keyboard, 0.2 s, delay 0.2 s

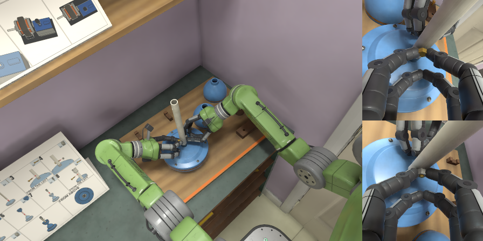R -72 820 501, -79 59 -17, -52 -50 69, 8, tips 19 -12 146, 18 11 146, -18 6 143, -18 -5 143. L -118 824 455, 81 51 30, 54 -43 -72, 6, tips 18 10 146, 18 -12 146, -18 -4 145, -18 5 144. Base. Camera 1786, -10 82 57, 99 12 0

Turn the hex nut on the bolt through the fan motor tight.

R> d2 f1 s2 k10 l7 x8 L> a2 f1 w2 i9 j7 x6
